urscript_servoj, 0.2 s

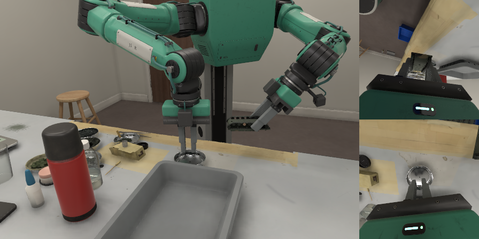R joints 105 62 -121 92 97 -72 55, 593 -454 796, -1 0 -100, 47 88 0, 15. L joints 75 -12 -75 46 103 -75 -66, 611 -267 834, -31 -57 -76, 88 -47 -1, 45. Torso joints 518. Camera 1147 -675 1122, -87 32 -38, 36 93 -6
servoj([1.8348, 1.0861, -2.1189, 1.6136, 1.6872, -1.2555, 0.9679]) # right
rq_move(221) # right
servoj([1.3172, -0.2093, -1.3061, 0.8043, 1.8064, -1.3059, -1.1586]) # left
rq_move(151) # left
set_torso([0.518])

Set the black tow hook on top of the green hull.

servoj([1.8056, 1.0774, -2.1189, 1.6026, 1.6787, -1.2298, 0.9684]) # right
servoj([1.3172, -0.2097, -1.3058, 0.8035, 1.8067, -1.3061, -1.1592]) # left
rq_move(165) # left
